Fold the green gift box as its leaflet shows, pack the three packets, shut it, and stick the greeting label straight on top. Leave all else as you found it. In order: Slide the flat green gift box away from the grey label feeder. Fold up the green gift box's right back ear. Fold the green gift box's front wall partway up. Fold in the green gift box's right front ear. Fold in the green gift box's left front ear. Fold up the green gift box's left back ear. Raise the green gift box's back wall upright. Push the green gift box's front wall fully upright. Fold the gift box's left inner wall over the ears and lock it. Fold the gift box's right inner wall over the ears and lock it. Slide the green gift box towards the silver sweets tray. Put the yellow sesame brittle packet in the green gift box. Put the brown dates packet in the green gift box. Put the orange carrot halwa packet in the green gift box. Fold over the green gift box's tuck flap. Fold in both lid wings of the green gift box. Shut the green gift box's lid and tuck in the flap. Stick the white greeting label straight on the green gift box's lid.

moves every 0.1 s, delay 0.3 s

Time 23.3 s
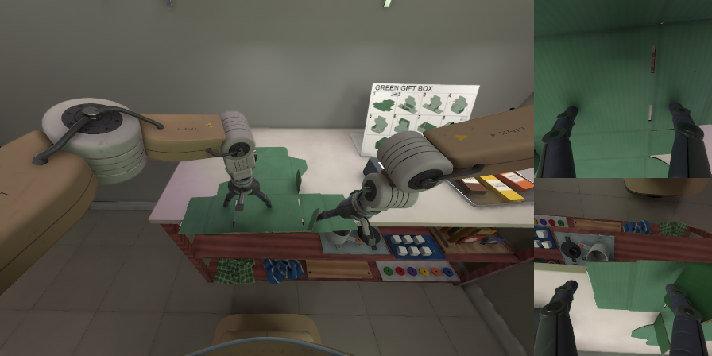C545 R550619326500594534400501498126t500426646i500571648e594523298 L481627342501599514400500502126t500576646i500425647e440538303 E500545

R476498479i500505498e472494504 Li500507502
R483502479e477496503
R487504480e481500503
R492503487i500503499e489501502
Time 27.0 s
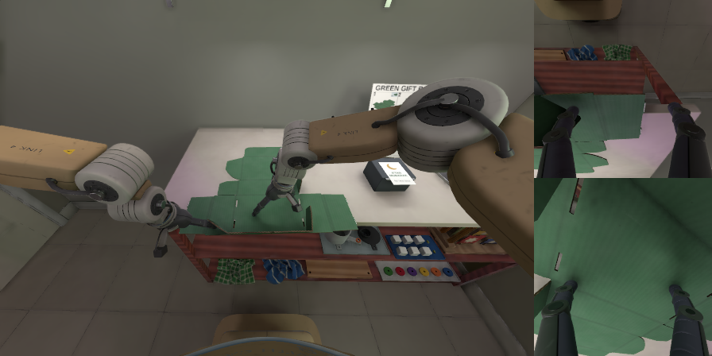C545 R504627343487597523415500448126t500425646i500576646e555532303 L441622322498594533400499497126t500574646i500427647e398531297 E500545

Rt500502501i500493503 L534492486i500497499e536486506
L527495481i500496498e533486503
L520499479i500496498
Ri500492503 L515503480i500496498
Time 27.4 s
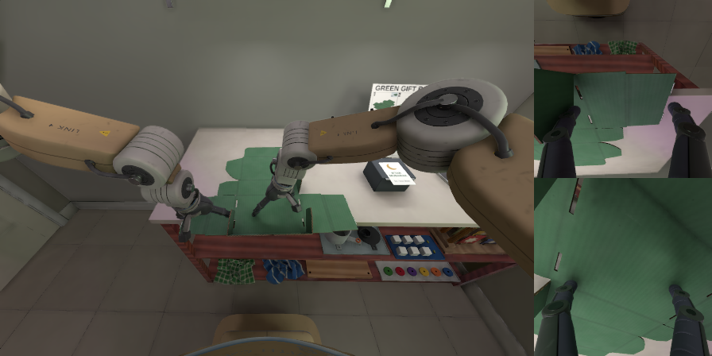C545 R504627343487597523415500448126t500425646i500576646e554532303 L456617324498594533400499497126t500574646i500429647e414524301 E500545

L510504484i500496499
Ri500491503
L501500497
Rt500503501i500491503
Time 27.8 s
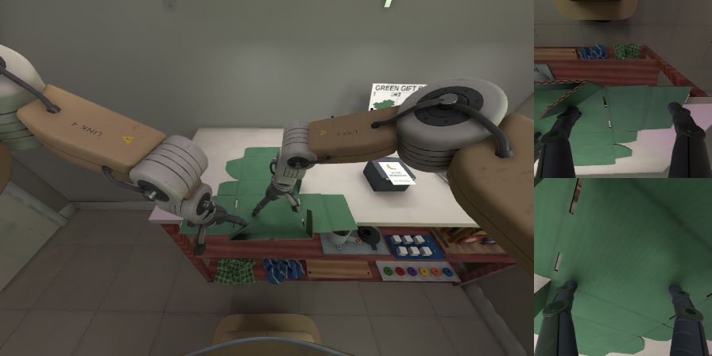C545 R504627343487596523415500448126t500425646i500576646e554532303 L464618316498594534400499497126t500574646i500426646e423523302 E500545

Ri500490503 L500499499i500501500
hold
Ri500489504 L501498504
R501508497501501498500 L505496517
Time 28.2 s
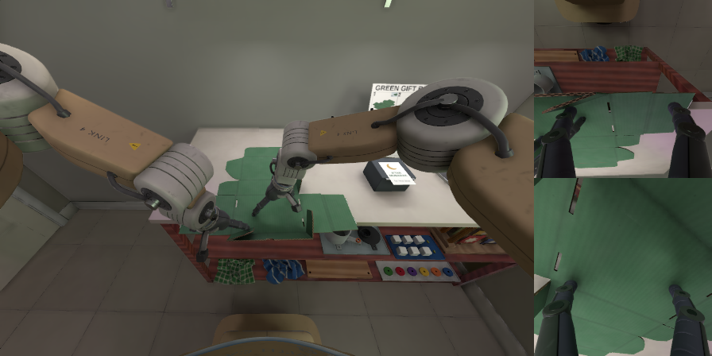C545 R504627343487596523415500448126t500424646i500576646e554532303 L465618315498594533400499497126t500574646i500424646e424523302 E500545

R501509497500501499500t500504501 L507495531499500500500i500501501
Ri500489504 L504496543498500500500
Ri500489504 L496497549496500500500e493502500
Rt500506502 L484499549495500500500
L473499544495500501500
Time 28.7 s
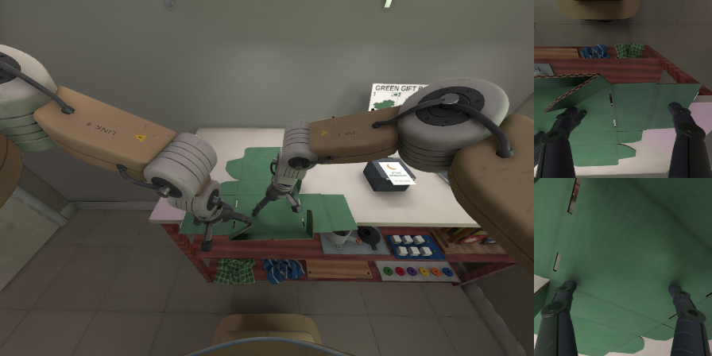C545 R504627343486596523415500448126t500424645i500575646e555532303 L466617322498594533400499497126t500574646i500425646e423523302 E500545

Ri500488505 L462499536496500502500
Rt500507503 L457499531496500503500
Ri500487505 L455499528497499504500
L456499527497499504500
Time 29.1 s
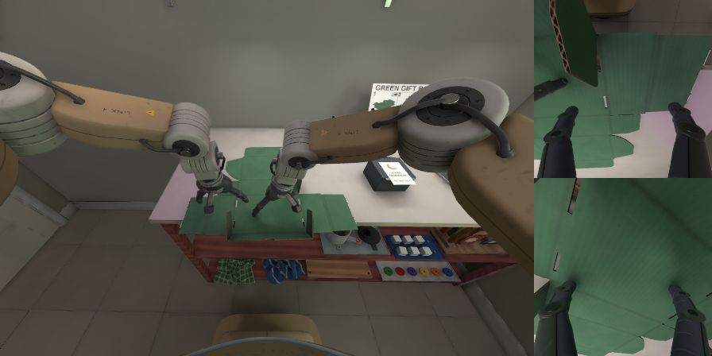C545 R504627343486596523415500448126t500424645i500575646e555532303 L459617343497597525400498497126t500574646i500426647e419525302 E500545

Rt500507503 L455498528497499504500
Ri500486504 L460501526497499504500
Rt500508503 L471510518498499503500
L483517510499500502500e508523505
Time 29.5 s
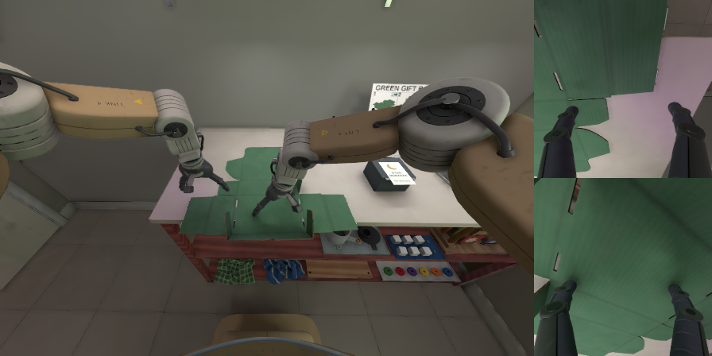C545 R504627343486596523415500448126t500424645i500575646e555532303 L440617355492598519400493496126t500574646i500426647e416527302 E500545

Ri500486505 L493520504e505522504
Rt500509503 L500517500e505517502
Ri500485505 L507510499e507512502
L511501499e510505502
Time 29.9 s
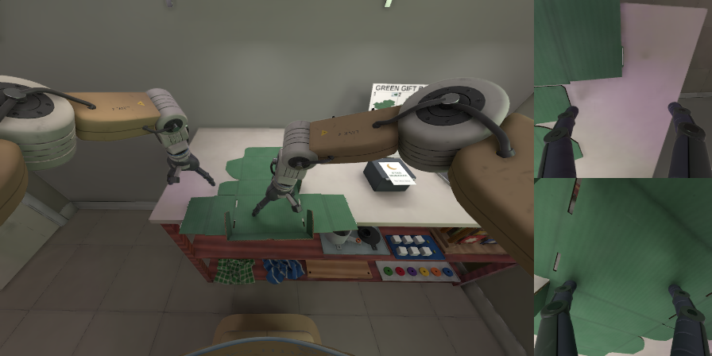C545 R504628343486596523415500448126t500424645i500575646e555533303 L429623362489598516401490496126t500574646i500426647e419535303 E500545

Rt500510503 L513501499e513503501
Rt500510504i500484505 L512499499e513501501
L509495498e508500501
Rt500511504 L506491499i500497498
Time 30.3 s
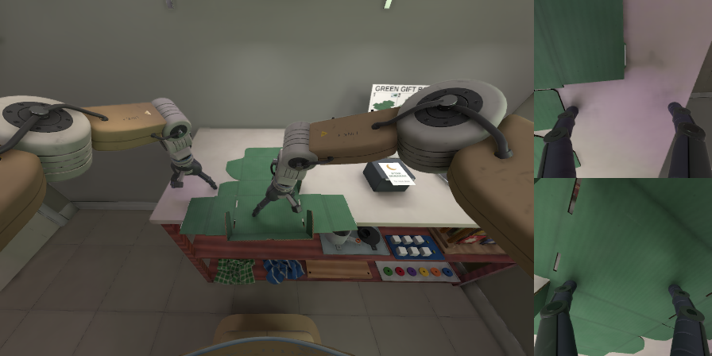C545 R504628343486596523415500448126t500424645i500575646e555533303 L431627363490598516401490496126t500574646i500426647e422538304 E500545

L505486499
L506481499500500499500i500492496
Rt500511504i500483506 L508480499500500497500i500491496
L509481499500500497500i500489496
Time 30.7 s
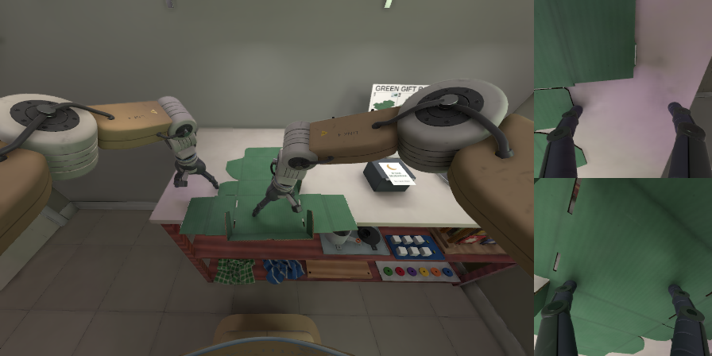C545 R504627343486596523415500448126t500424646i500575646e555532303 L434624363489598516401489496126t500574646i500432649e423536304 E500545

Rt500512504 L510483499500501496500i500488496
Ri500482506 L507488499500501496500i500487495
Ri500482505 L495498498i500486495
L485509498500500501500i500487495
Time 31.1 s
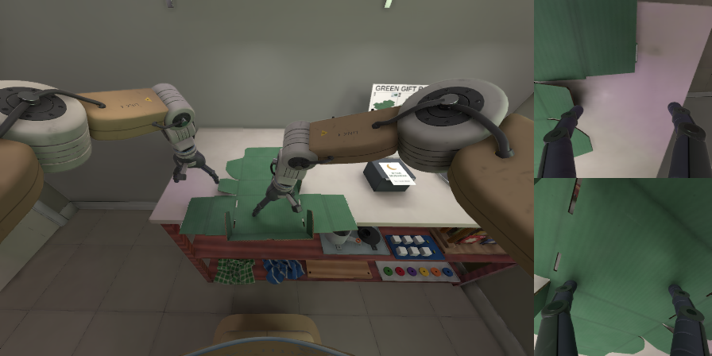C545 R504627343486596523415500448126t500424646i500575646e555532303 L436617363492598516400492496125t500574646i500432648e422532303 E500545

Ri500481505 L482519498i500490496
Rt500512504 L487523498i500502501
Rt500513504 L498521498i500506503
Ri500480506 L508512499501501497500i500507503
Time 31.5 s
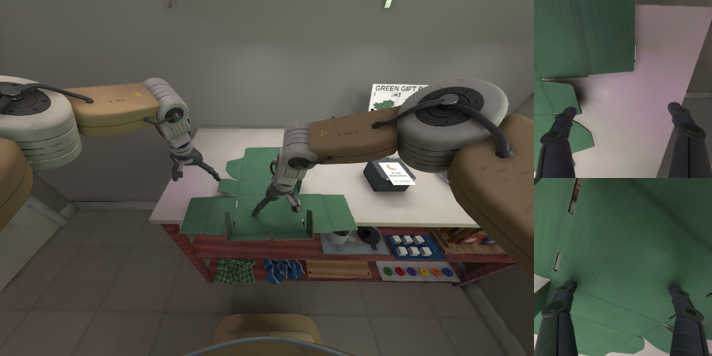C545 R504627343486596523415500448126t500424646i500575646e555532303 L433618363493598516400494497126t500574646i500420644e419533303 E500545

L511501500501501491500i500505502
L510492501500502487500i500503501
Ri500479506 L512489501500503484500
Rt500513504 L520489501501503486500
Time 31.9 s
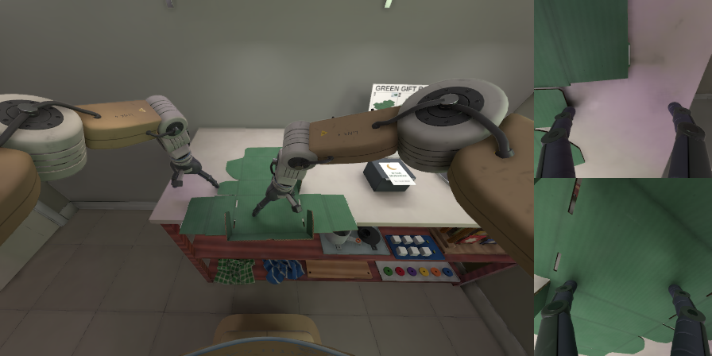C545 R504627343486596523415500448126t500425646i500575646e555532303 L433625363497599517400497497126t500574646i500424646e416537303 E500545

L531489500501501493500
L539490500500499501500
Ri500479507 L543493499500499507500
Rt500514504i500478507 L543499499500499509500
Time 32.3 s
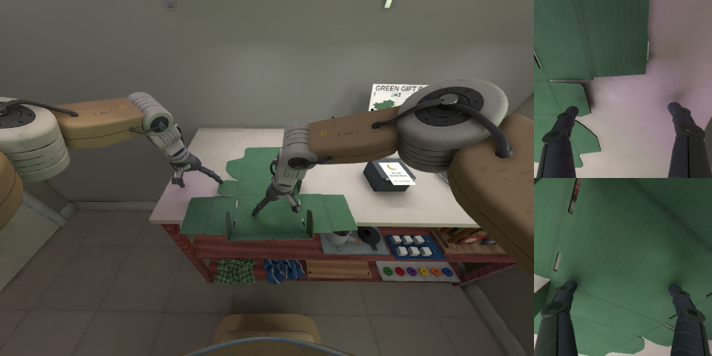C545 R504627343486596523415500448126t500425646i500575646e555532303 L440622364516597517401516500126t500574646i500426647e412537302 E500545

L538505499499498510500
L531509498499498510500e565513495
Ri500477506 L522510498500499509500
Rt500513504 L513508498501499507500
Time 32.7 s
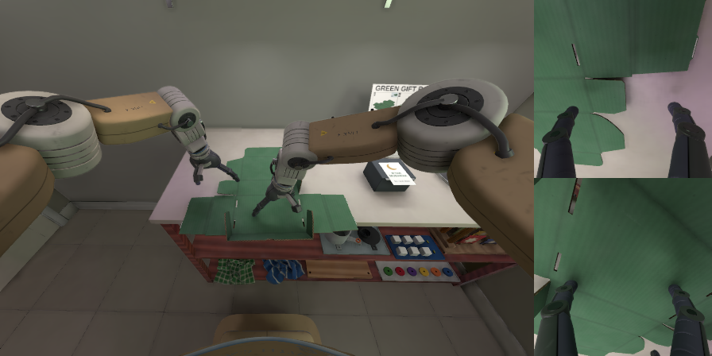C545 R504627343486596523415500448126t500425646i500575646e555532303 L454620364509598517400509499126t500574646i500426647e426536304 E500545

L506504499
Ri500476506 L501500499
hold
hold
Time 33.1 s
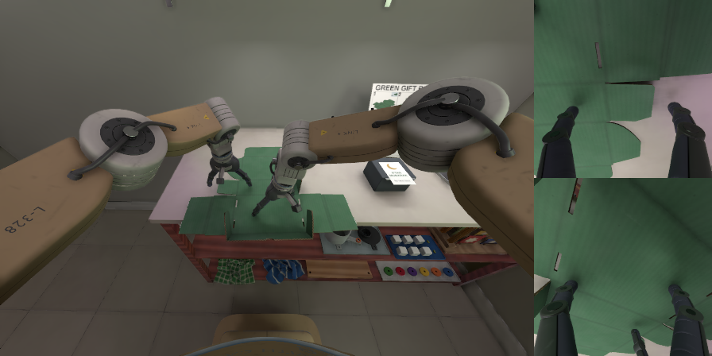C545 R504627343486596523415500448126t500425646i500575646e554532303 L464624364496599516400497497126t500574646i500426647e449542301 E500545

hold
Ri500476506
L498498497
L498498496
Ri500475506
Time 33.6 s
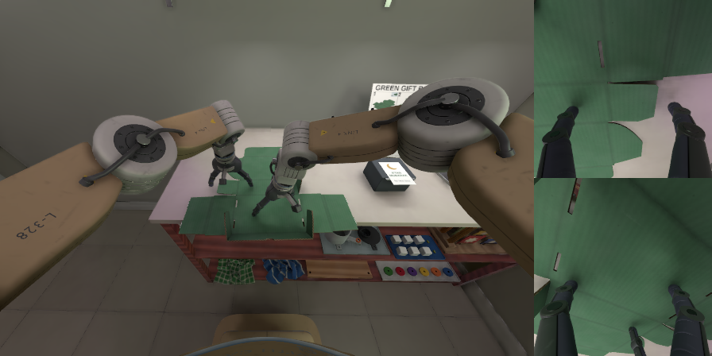C545 R504627343486596523415500448126t500425646i500575646e554532303 L464624364495599516400496497126t500574646i500426647e450543301 E500545

hold
Ri500475507
hold
R502509498500500498500 L494494499
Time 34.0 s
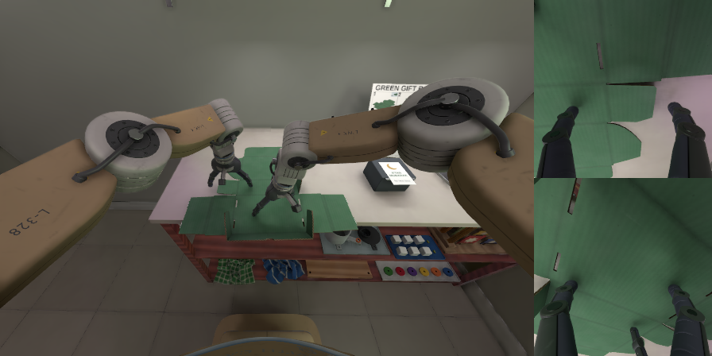C545 R504627343486596523415500448126t500425646i500575646e555532303 L464624363495599516400496497126t500574646i500426647e449542301 E500545

L483484499
Ri500474507 L468480499
L456484498500500502500
L448491497500499503500
L447495497500499503500
